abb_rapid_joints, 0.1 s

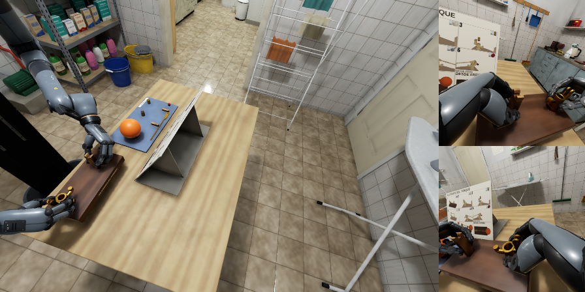R joints 49 46 -95 87 40 10 82, 518 8 894, -29 71 -64, 93 38 0, 20, tips 17 27 123, 25 63 125, 6 64 124, -14 43 56. L joints -26 12 -17 114 22 -29 43, 460 146 897, 29 -71 -64, -92 -39 1, 18, tips 16 -28 123, 25 -63 124, 6 -63 124, -14 -43 56. Torso joints 805. Base. Camera 978 66 1510, -27 56 -78, 81 57 13
T_ROB_R: MoveAbsJ [49.3,45.9,-95.1,86.9,40.5,9.7,81.6], vmax, fine, tool0;
T_ROB_R: g_MoveTo 19.8;
T_ROB_R: Set_thumb [16.6,27.0,123.0];
T_ROB_R: Set_index [24.9,62.6,124.8];
T_ROB_R: Set_middle [5.6,63.9,124.2];
T_ROB_R: Set_ring [-13.6,42.9,56.1];
T_ROB_L: MoveAbsJ [-26.4,12.0,-17.5,114.2,22.3,-28.5,42.7], vmax, fine, tool0;
T_ROB_L: g_MoveTo 17.8;
T_ROB_L: Set_thumb [15.9,-28.5,123.1];
T_ROB_L: Set_index [25.0,-62.9,124.2];
T_ROB_L: Set_middle [5.6,-62.7,123.8];
T_ROB_L: Set_ring [-13.6,-42.9,56.1];
Set_torso [805.5];
Set_base [0.0,0.0,0.0];

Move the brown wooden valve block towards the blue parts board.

T_ROB_R: MoveAbsJ [52.2,42.6,-100.3,81.6,41.0,14.4,83.1], vmax, fine, tool0;
T_ROB_R: g_MoveTo 5.0;
T_ROB_R: Set_thumb [21.1,59.7,109.2];
T_ROB_R: Set_index [23.9,47.2,119.5];
T_ROB_R: Set_middle [5.6,47.9,117.2];
T_ROB_R: Set_ring [-13.4,42.5,56.4];
T_ROB_L: MoveAbsJ [-26.8,12.3,-18.4,111.3,20.4,-24.2,44.7], vmax, fine, tool0;
T_ROB_L: g_MoveTo 2.9;
T_ROB_L: Set_thumb [20.8,-59.6,111.1];
T_ROB_L: Set_index [24.0,-49.0,119.2];
T_ROB_L: Set_middle [5.6,-46.3,115.4];
T_ROB_L: Set_ring [-13.4,-42.4,56.4];
Set_torso [806.9];
Set_base [-0.1,0.0,0.0];
